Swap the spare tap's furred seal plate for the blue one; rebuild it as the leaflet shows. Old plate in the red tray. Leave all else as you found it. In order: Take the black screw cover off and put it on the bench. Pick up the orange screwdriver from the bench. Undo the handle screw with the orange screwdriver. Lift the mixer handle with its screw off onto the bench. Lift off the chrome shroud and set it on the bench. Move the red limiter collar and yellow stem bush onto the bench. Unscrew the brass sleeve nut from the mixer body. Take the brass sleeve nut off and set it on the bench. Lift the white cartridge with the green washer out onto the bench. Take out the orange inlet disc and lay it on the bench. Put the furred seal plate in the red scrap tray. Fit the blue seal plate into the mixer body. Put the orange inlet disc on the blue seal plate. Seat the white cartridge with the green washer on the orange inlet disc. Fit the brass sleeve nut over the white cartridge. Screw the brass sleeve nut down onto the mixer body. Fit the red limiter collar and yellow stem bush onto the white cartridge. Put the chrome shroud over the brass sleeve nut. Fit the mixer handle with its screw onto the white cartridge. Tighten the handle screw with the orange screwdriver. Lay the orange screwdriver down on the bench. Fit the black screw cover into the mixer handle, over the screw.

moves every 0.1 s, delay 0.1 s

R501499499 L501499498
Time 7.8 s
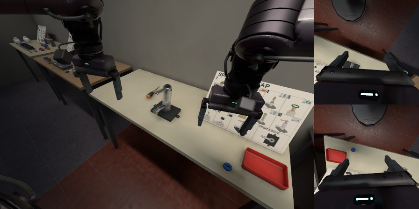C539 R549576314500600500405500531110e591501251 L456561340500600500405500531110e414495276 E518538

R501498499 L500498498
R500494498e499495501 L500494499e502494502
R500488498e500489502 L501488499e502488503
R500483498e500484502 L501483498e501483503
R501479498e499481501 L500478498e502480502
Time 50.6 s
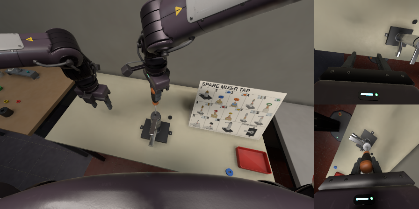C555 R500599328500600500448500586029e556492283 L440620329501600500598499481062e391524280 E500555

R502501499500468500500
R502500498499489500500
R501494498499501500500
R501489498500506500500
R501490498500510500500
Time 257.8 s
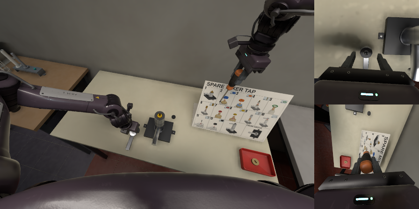C555 R582592344500600500498500600029e606507273 L465672324506598519595500469065e403557298 E500555

hold
hold
hold
hold
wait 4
L501500499
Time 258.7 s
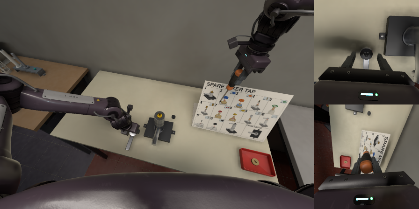C555 R581592344500600500498500600029e605507273 L465675324506598520595500469065e402560298 E500555

hold
hold
hold
L499509499500499500500
L499519499e504516500
L500520498501499500500e502521497
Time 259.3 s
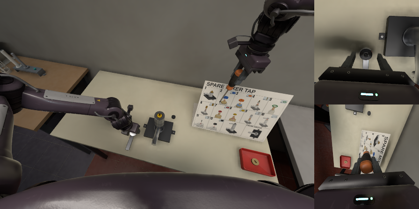C555 R581592344500600500498500600029e605507273 L465676325506598520595500470065e403561299 E500555

L500516499e503516498
L499508499500500500500e504508500
hold
L500499499
L500500499500500500460
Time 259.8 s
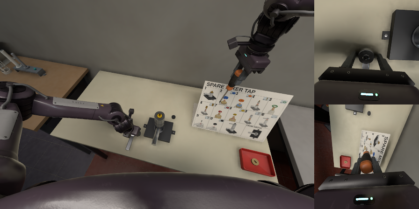C555 R581593344500600500498500600029e605508273 L465684324506598520596500471065e404567298 E500555

L499500499500500500460
L499499499500500500460
hold
L500499499501500500460
L500499499501500500490
L500500499500500500490
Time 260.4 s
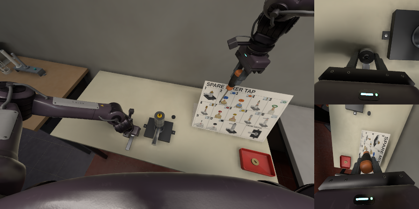C555 R581593344500600500498500600029e605508273 L465684324506598521596501471047e404567298 E500555

L500500499500500500490
hold
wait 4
L499491499
L500481499499500500500
L501470500498500500500
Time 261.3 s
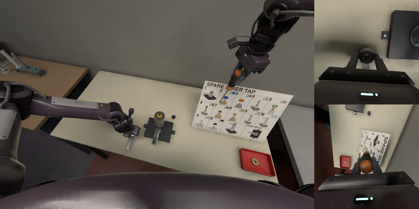C555 R581593344500600500498500600029e605508273 L465681324506598521596501470047e403567297 E500555

L504461499497500501500
L508455499496500501500
L513453501496500501500
L518455502495500502500e516478512
L523457503495500502500e522478516
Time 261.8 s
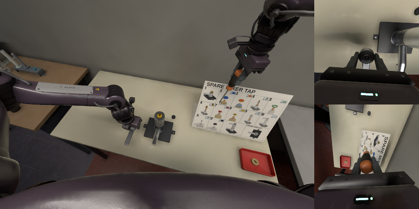C555 R581593344500600500498500600029e605508273 L470659325505599514595500470047e402557298 E500555

L528460504496500501500e526482515
L533463504496500501500e530484515
L536468505495500501500e538485516
L539472505495500501500e543475514
L541477506496500501500e548469511
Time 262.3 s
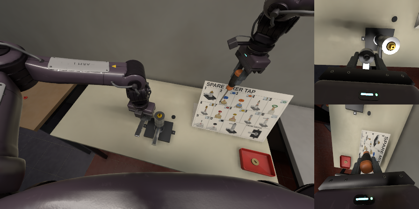C555 R581593344500600500498500600029e605508273 L487639327502600505596500470047e416546306 E500555

L539483506497500501500e547480508
L531492504497500501500
L520500502
L508502501
hold
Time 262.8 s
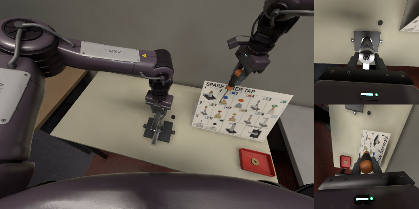C555 R581593344500600500498500600029e604508273 L504634330500600500596500470047e437538310 E500555

hold
hold
hold
hold
L499503499499501500500
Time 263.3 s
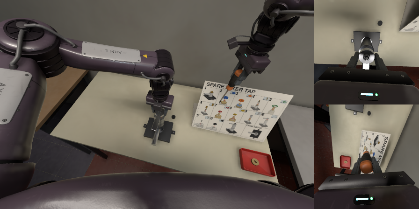C555 R581593343500600500498500600029e605508273 L504634330500600501596500470047e438538310 E500555

L498506499
L498507499
L499506499
L499503498
hold
